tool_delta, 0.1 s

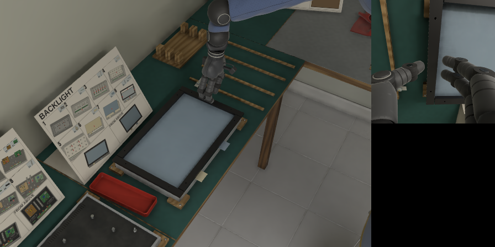R 104 1211 1276, -4 100 -6, -54 -7 -84, 33, tips 0 -28 176, 15 27 178, -15 27 178. Base. Camera 1304, 0 74 68, 100 0 0

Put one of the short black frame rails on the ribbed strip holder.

R501499512500500500501t500500500i500500500m500500500
